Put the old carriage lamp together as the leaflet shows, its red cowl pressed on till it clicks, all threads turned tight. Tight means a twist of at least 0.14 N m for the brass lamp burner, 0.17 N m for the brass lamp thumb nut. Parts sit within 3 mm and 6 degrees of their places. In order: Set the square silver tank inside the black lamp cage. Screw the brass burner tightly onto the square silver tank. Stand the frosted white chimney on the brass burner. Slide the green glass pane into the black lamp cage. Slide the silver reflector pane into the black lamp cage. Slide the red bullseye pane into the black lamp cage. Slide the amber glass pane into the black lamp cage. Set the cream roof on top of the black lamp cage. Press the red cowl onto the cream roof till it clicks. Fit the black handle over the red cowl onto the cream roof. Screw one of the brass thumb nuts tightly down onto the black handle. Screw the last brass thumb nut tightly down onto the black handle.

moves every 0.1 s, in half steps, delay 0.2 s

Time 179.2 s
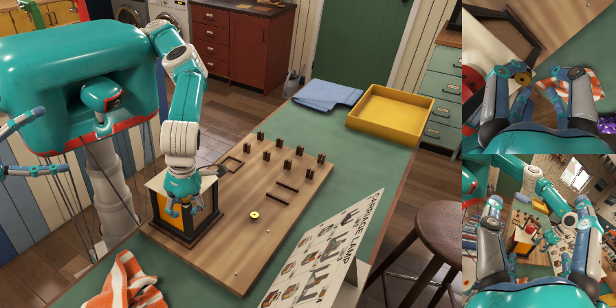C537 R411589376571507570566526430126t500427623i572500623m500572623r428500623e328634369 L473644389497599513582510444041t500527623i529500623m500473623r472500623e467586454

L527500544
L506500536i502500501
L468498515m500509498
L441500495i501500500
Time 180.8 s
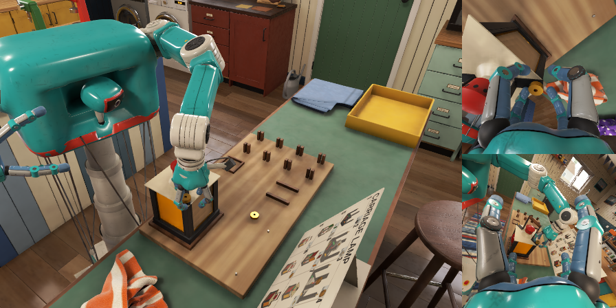C537 R412589376571507570566526430126t500427623i572500623m500572623r428500623e328634369 L474644396498599513582509444043t500528623i527500623m500471624r472500623e479579460

L494504475m500499500
L531504469
L534502484i491500498
L513502516i488500497
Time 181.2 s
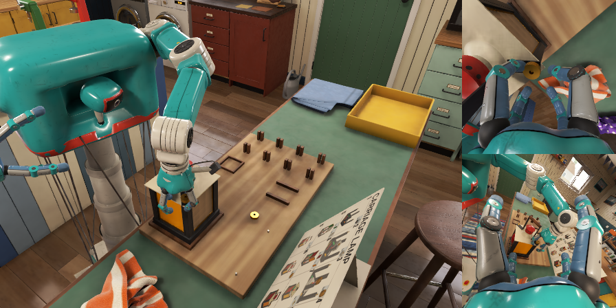C537 R411588377571507570566525430126t500427623i572500623m500572623r428500623e328634369 L471644391498599513582509444041t500528623i536500625m500473623r472500623e470583455

L502498540i490500497e560460533
L500496535i493500498
Li499500500
L498502500i502500501
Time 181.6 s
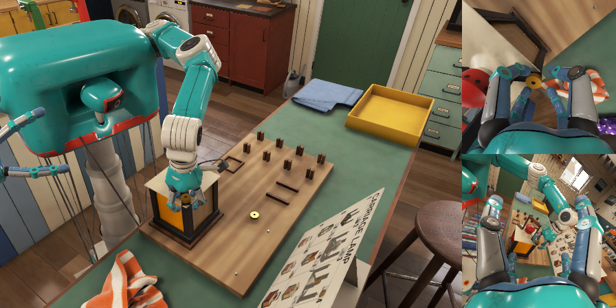C537 R412588377571507570566526430126t500427623i572500623m500572623r428500623e328634369 L473644396498599513582509444042t500528623i525500622m500472623r472500623e478578460

Li503500501
L498502502i503500501
L477502496
L455504485
